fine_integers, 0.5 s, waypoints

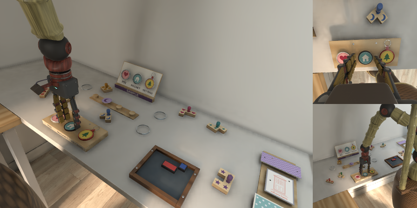R 431 262 853, 0 0 -100, 5 -100 0, 62. Base. Camera 145 -280 1312, 72 43 -55, 57 -82 10
43060,26190,85300,31395,732,-28,6187,0,0,0

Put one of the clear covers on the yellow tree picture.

46707,23895,88483,31395,732,-28,6986,-5,-19,0
